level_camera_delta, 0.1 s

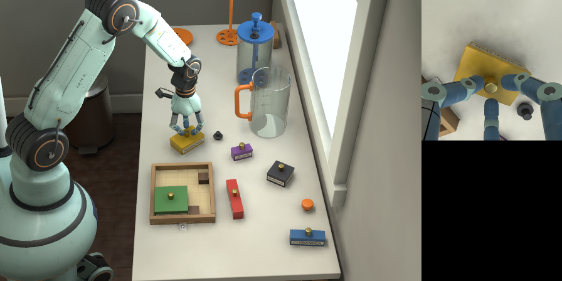R -80 1287 1401, 0 100 0, 81 1 59, 25, tips 0 -19 146, 18 11 146, -19 10 146. Base. Camera 1350, 0 69 72, 100 0 0

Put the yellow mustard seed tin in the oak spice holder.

R500510500500500500492t500505500i496498500m504498500 B500500500
